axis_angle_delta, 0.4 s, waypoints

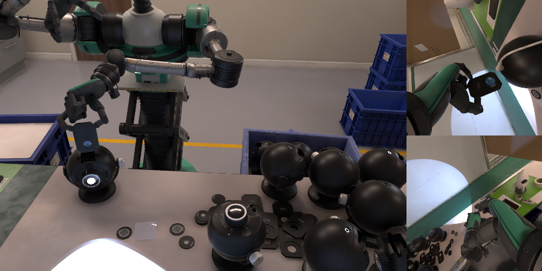R 457 -79 450, 50 66 -56, 70 -69 -18, 96, tips 15 -12 123, 21 106 124, 4 106 125, -13 107 122, -28 104 102. L 624 -43 234, 83 32 -45, -35 94 1, 32, tips 16 -16 109, 17 -79 109, 7 -45 63, -10 -43 56, -22 -41 51. Camera 1274 287 652, -84 -4 -54, -6 100 1

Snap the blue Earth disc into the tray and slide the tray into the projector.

right position: 0.0 0.0 0.0
left position: 0.3 -0.9 -0.2; rotation: 0.35 -0.35 -0.87 2.8; gripper: 1.7; thumb: 0.0 -1.9 -0.5; index: 0.2 1.8 -0.6; middle: 0.0 0.0 0.0; ring: 0.0 0.0 0.0; little: 0.0 0.0 0.0
